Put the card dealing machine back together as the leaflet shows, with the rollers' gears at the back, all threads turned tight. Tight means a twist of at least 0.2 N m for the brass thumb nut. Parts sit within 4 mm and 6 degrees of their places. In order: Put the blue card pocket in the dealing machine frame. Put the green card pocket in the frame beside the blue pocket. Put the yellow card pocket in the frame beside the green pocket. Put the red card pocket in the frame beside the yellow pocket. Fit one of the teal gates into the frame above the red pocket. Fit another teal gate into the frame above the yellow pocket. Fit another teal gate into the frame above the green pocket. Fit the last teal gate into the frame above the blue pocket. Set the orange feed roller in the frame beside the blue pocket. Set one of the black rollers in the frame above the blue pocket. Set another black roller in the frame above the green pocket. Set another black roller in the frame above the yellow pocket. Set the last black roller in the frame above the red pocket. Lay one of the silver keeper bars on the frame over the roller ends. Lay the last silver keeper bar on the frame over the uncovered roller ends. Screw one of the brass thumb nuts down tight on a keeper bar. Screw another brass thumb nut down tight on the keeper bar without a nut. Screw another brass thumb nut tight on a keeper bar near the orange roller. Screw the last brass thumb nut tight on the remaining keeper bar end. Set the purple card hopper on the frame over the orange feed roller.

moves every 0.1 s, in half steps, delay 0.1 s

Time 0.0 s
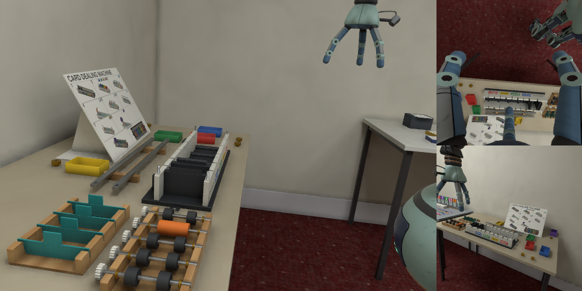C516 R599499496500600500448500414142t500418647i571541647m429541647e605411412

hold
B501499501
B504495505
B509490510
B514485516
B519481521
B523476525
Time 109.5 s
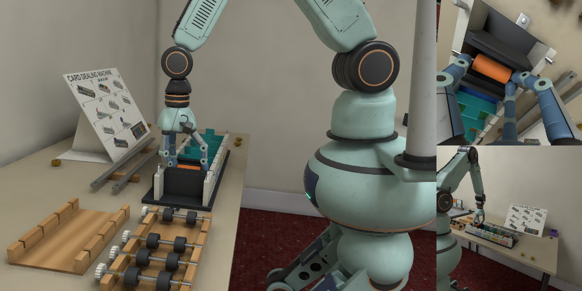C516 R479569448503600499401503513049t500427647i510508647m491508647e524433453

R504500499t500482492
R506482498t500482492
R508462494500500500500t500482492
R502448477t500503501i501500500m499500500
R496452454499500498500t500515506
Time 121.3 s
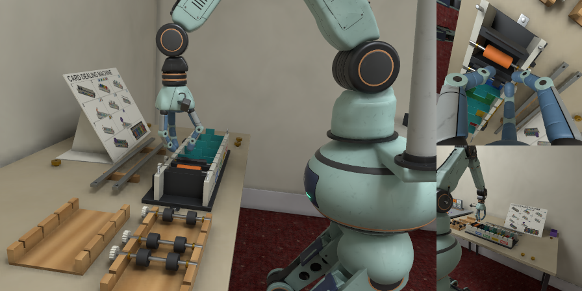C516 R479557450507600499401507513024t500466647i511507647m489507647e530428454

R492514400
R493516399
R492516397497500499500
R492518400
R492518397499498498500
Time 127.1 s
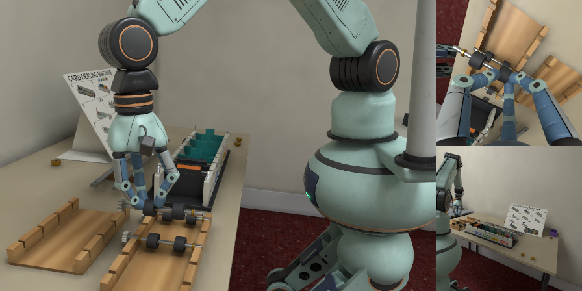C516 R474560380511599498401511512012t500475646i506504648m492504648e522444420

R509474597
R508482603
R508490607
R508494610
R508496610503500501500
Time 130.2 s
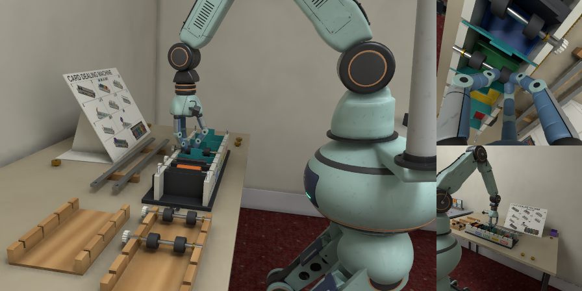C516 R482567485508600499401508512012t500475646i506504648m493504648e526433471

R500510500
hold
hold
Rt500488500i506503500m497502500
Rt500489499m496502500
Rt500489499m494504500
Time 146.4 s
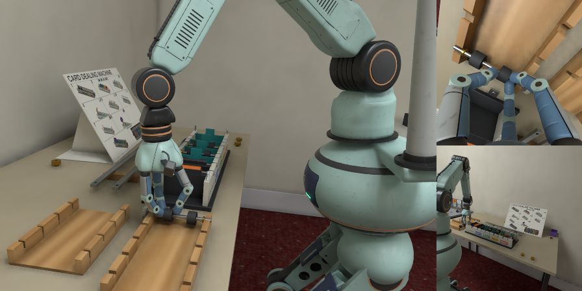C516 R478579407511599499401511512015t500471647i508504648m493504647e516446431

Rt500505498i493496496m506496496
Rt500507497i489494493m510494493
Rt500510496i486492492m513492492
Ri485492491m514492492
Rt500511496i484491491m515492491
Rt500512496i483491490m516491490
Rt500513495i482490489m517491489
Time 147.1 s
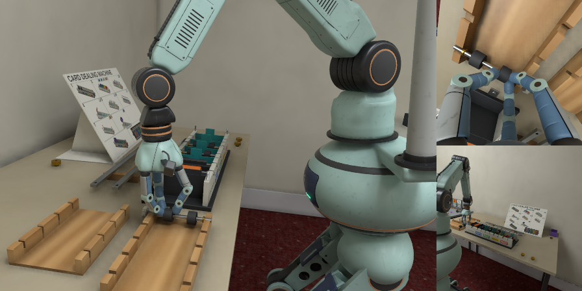C516 R478579407511599499401511512013t500473647i507504648m493504648e516446431

Rt500514495i481490488m518490489
Rt500515494i480489486m519489487
hold
Rt500516493i478488484m521488485
Rt500517493i477488484m522488484
Rt500518493i476487483
Rt500519492i475486481m524487482
Ri474486480m525486481
Rt500520491i473485479m526486480
R500498500t500521490i472485478m527485479
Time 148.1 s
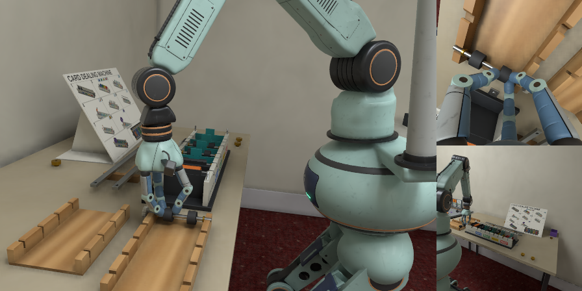C516 R478579407511599499401511512012t500474647i507503648m493504648e516446431

R500482500
R501462502t500522490i471484476m528484477
R501440509
R502428518
R503428537
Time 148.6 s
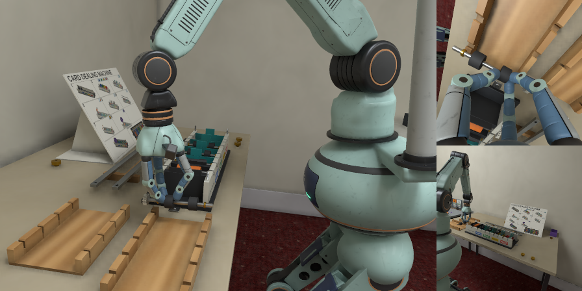C516 R478570409511599498401511512012t500475646i507504648m493504648e520441433

R503436555500500500500
R507450572
R507460584
R507470591
R507476598
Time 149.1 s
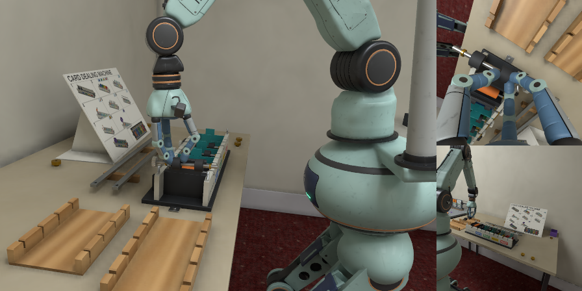C516 R480556424511599498401511512012t500475646i507504648m493504648e529430444

R509484604
R509488604501500502500
R509490609
R508492607
R507492608
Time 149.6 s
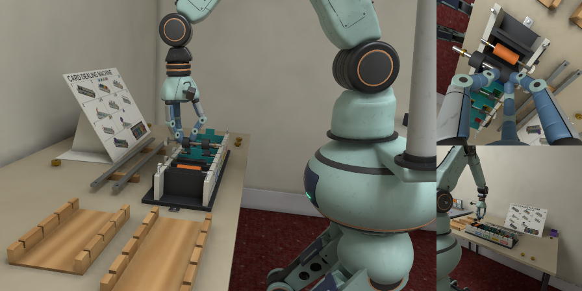C516 R482552455510599498401510512012t500475646i507504648m493504648e534425456

R508492607
R509492609503500501500
R509492609
R508492610
R508492607
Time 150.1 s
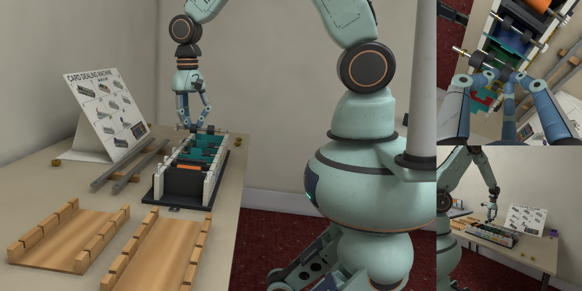C516 R484549484509600498401509512012t500475646i507504648m493504648e536424467

R508494610
R509496609
R508504607
R507516605
R508536593
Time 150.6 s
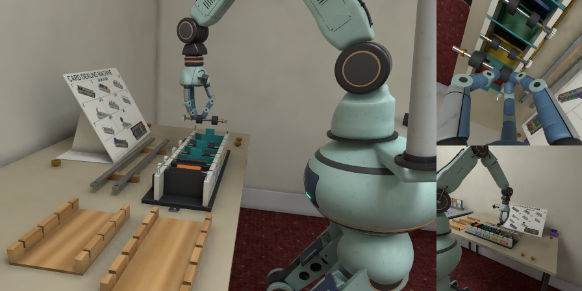C516 R486549514509600498401510512012t500475646i507504648m493504648e536428479

R506552575503500501500
R503554544
R501542516
R501524502
hold
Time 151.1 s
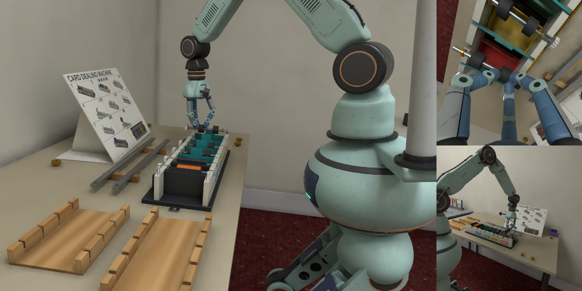C516 R488561527509600498401509512012t500475646i507504648m493504648e531436490

hold
hold
hold
R500506500499502503500
R500512500499502506500
R500518500
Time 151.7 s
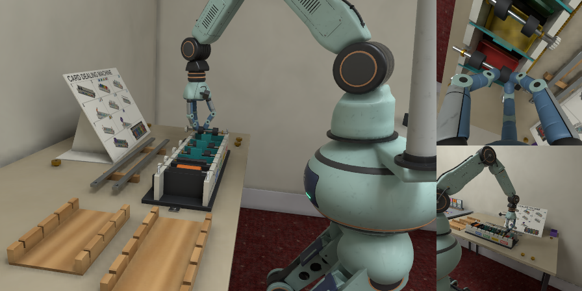C516 R487562527508600499401508513012t500475646i507504648m493504648e530437490

R500520500
R499520498
R500518500
R500520500
R500518500
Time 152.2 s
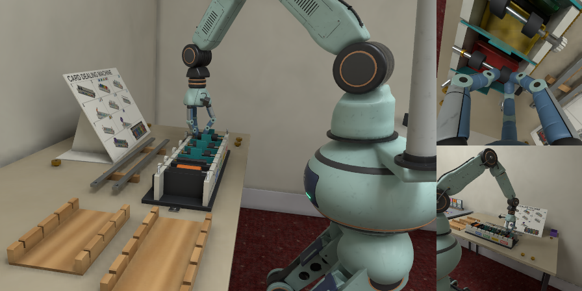C516 R488567527507600498401507513012t500475646i507504648m493504648e529439492

R499510498
hold
hold
Rt500488500i503502500m494503500
Rt500489499i504502500
Rt500489499i506504501
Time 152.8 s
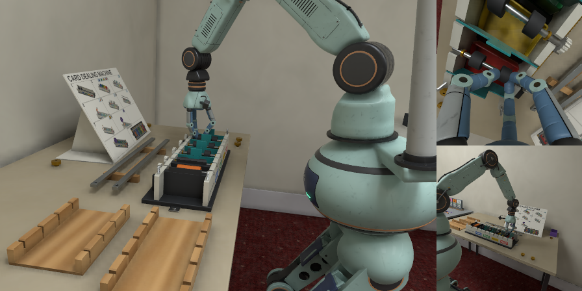C516 R487569527507600498401507513012t500474646i507504648m493504648e528441492

R500500500t500494500i505503501m496503501
Rt500500501i501501499m499501500
Rt500503501m501500499
Ri499500498
Ri499500500
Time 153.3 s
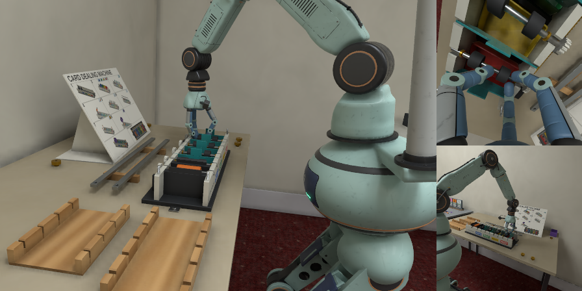C516 R487569527507600498401507513025t500464646i511506647m488506647e528441492

hold
Ri501500500
Rm499500500
hold
R500498500i501501500
R500484500
R496468498
R475460483
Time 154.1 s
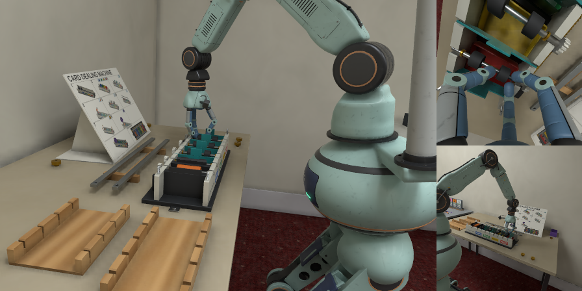C516 R487568527507600498401507513024t500466646i512507647m488506647e528440492

R450466468501498502500
R431480457
R419496450499500503500
R417508447501500504500
R414514446501500504500
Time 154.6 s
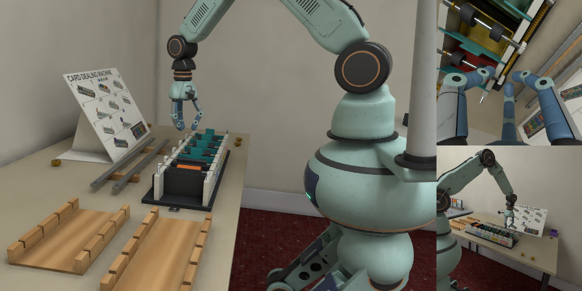C516 R473561518505600499401506513025t500466646i512507647m488506647e525439486

R413514445501500504500
R413514445501500504500
R414518446501500504500
R418522449499500506500
R422534451
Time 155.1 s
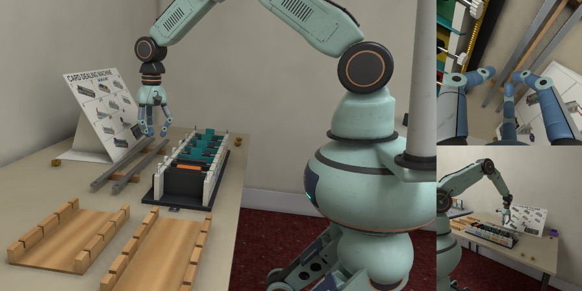C516 R450565503503600500401502513025t500466646i512507647m488506647e514450479

R434542458501500504500
R459542474
R483536489
R497520499
R500506500
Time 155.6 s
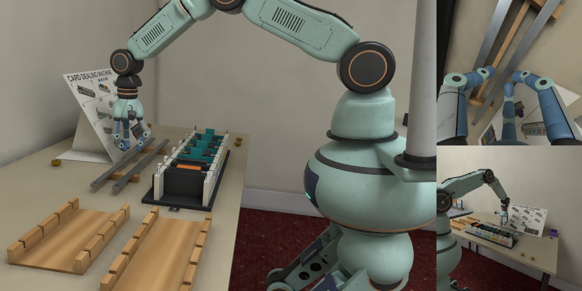C516 R436575494500600500401500513025t500466646i512507647m488506647e506463476

R500500500
hold
Rt500508500i506503499m494504499
Rt500509501
Rt500510501i506503499
Rt500509500i507504500m493504500
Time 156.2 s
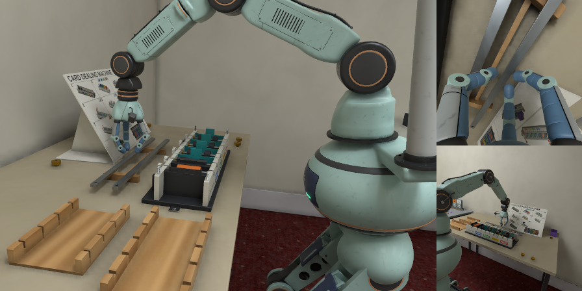C516 R436576494500600500401500513026t500472646i515509646m485509646e505463476

Ri508505501m492505501
Ri508505501m492505501
Ri507504501m493504501
hold
hold
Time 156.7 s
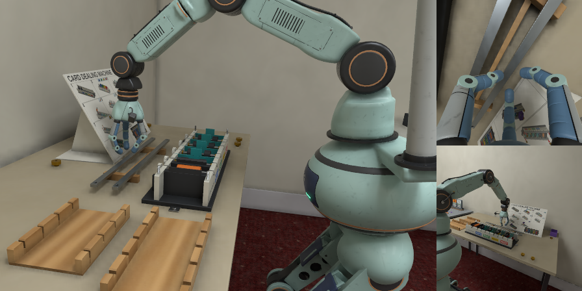C516 R436576494500600500401500513036t500481646i526515647m475515647e505463476

hold
R502506499
R503512501
R503518501
R503520501
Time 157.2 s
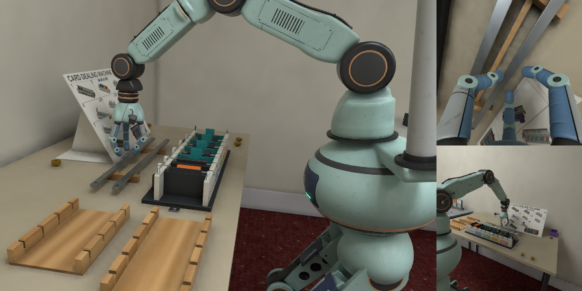C516 R437578494500600500401500513039t500481647i528516647m473516647e505464476

R502522499
R500522500
R500514500
hold
hold
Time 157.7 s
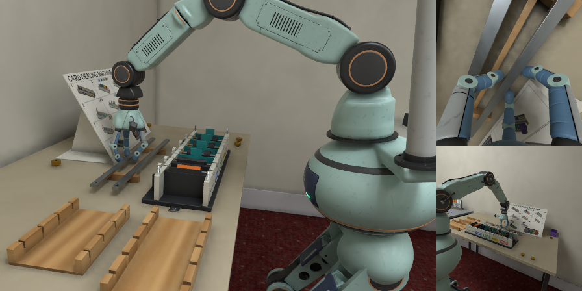C516 R437582494500600500401500513039t500481647i528516647m473516647e504467476

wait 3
Rt500505500
hold
Rt500506500
Rt500507499
Rt500507499
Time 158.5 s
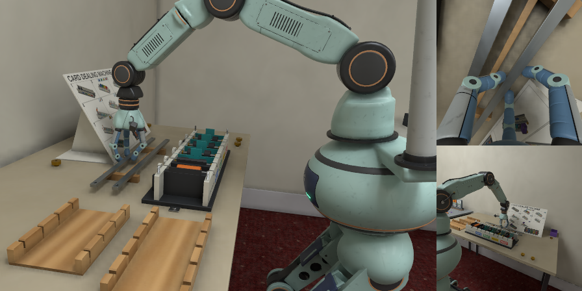C516 R437582494500600500401500513036t500486647i528516647m472516647e504467476

Rt500507498i500500499m500500499
Rt500508497i500499499m499499499
Ri499497498m499497498
Ri499495499m499495499
Ri499493499m500493499
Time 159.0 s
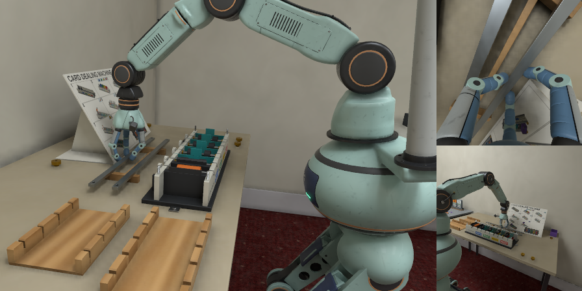C516 R437582494500600500401500513035t500490647i528518646m472518646e504467476

Ri499493500m501493500
hold
hold
hold
hold
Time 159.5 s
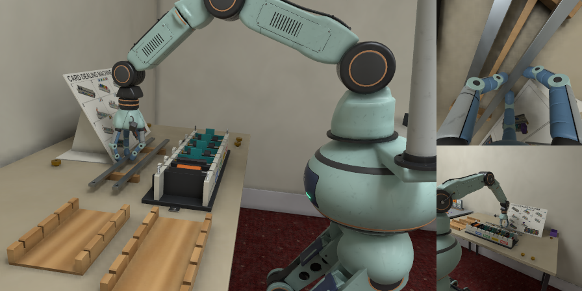C516 R437582494500600500401500513035t500489647i528517647m472517647e504467476

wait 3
R504484499
R515468497
R538456492
R562450488
R579450486
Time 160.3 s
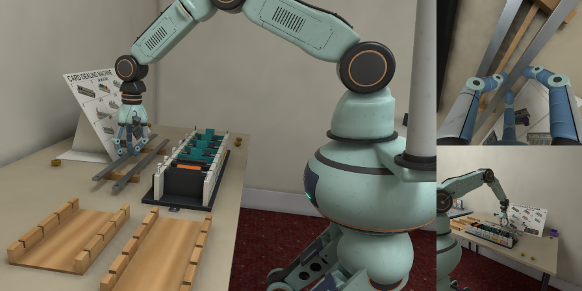C516 R441577494500600500401500513035t500489647i528517647m472516647e507460476

R588454485499498498500
R590456484
R592456483
R588460485
R582468487
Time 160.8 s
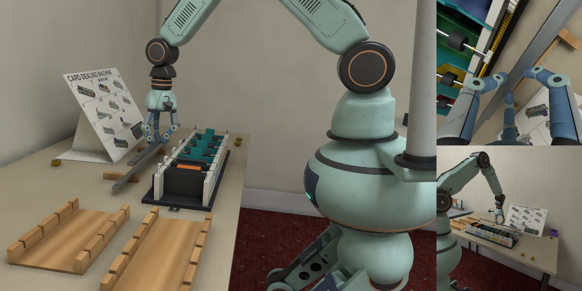C516 R464564489499600500401499512035t500489647i528517647m472516647e522438472

R560488489
R536504493
R513506498500500500500
hold
hold
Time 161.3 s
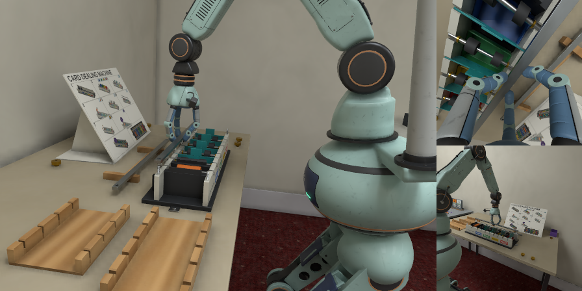C516 R478561487499600500401499512035t500489647i528517647m472516647e530430471

hold
hold
R500500500501500497500
R500502500
R499504498501500494500
R500504500501500494500
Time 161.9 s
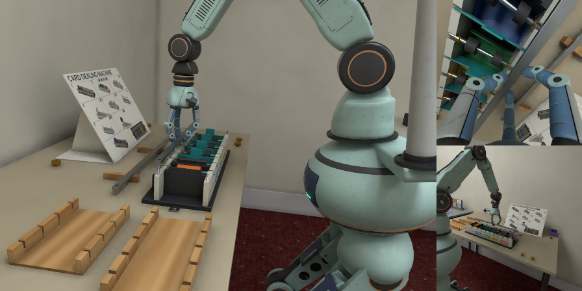C516 R478561487501600500401501512035t500489647i528517647m472516647e529430471

R500504500
R500506500501500497500
R500508500
R500510500
R500508500
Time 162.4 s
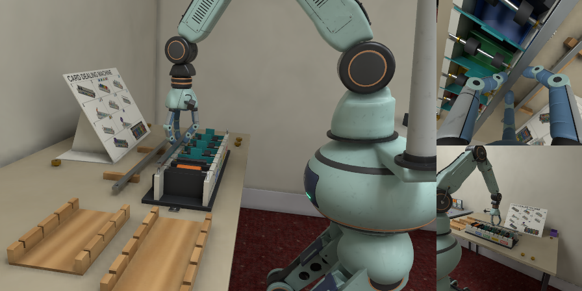C516 R478563487504600501401504512035t500489647i528517647m472516647e527432471

R500508500
hold
R500502500
hold
hold
hold
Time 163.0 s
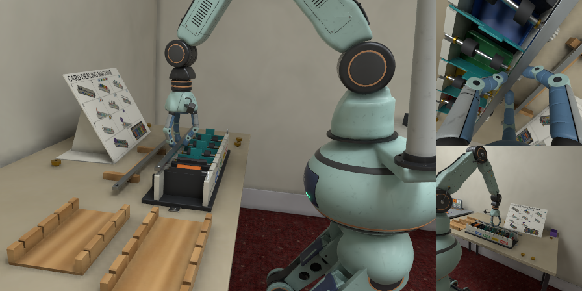C516 R478565487504600501401504512035t500489647i528517647m472516647e526433471

R500504500
R499510498
R499512498
R500512500
hold
hold
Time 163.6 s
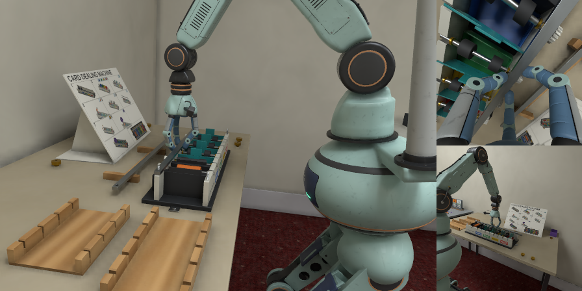C516 R478568487504600501401504512035t500489647i528517647m472516647e525435472

hold
Rt500496499i503502500m497502500
Ri504502500m496503500
Rt500496499i505503500m495503500
R500500500t500497500i502501500m498501500
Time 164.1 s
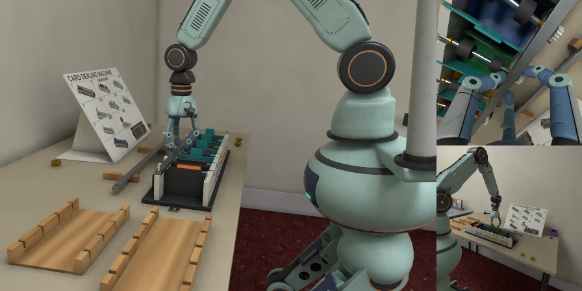C516 R478568487504600501401504512041t500485646i530518647m469518647e525435472

Rt500500501i500499500m501499500
Rt500502501i499499500
Rm501499500
hold
Rt500501499
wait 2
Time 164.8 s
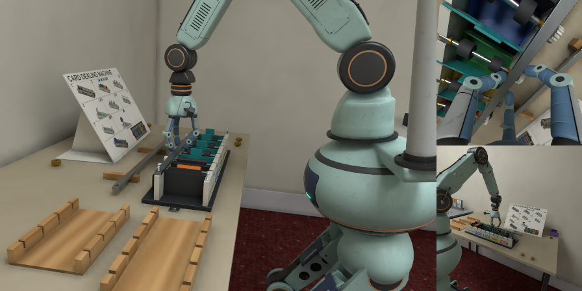C516 R478568487504600501401504512041t500486647i531518647m469518647e525435472

hold
R498482501
R491466501
R466468506499500503500
R437482513
R414504518499500503500
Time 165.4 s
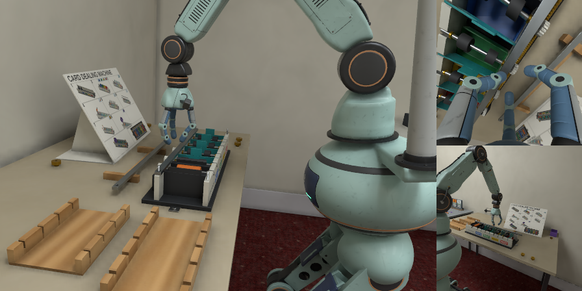C516 R473562488503600500401503512041t500486646i531518647m469518647e526433471

R408528520499500503500
R417548516501500504500
R432558514
R459552508
R483542504499500503500
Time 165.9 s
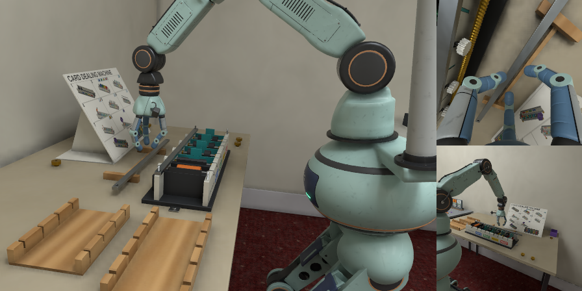C516 R453571492501600500401501512041t500486646i531518647m469518647e514448474

R497522502
hold
R500500500
hold
Rt500495500i497498500m503498500
hold
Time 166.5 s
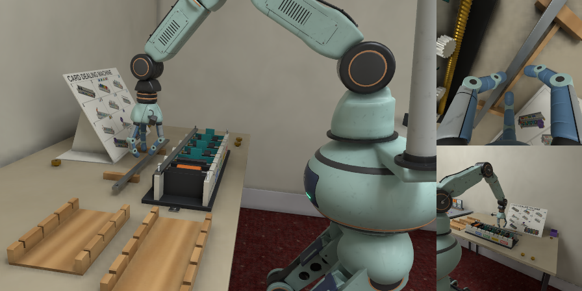C516 R451576493500600500401500512041t500486646i531518647m469518647e511453475

hold
hold
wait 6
R500506500
R499510498
R499516498
